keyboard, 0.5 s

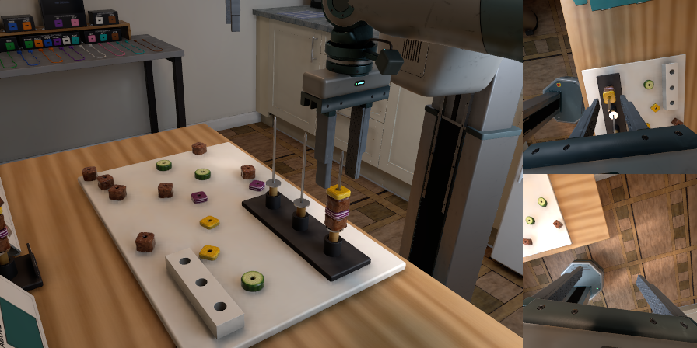R -79 203 1341, 0 100 0, -17 0 99, 128. L 124 320 627, 0 100 0, -84 0 -54, 49. Base. Camera 496, 1 46 89, 100 -1 0

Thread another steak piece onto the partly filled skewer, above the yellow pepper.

L> a64 r66 w3 e9
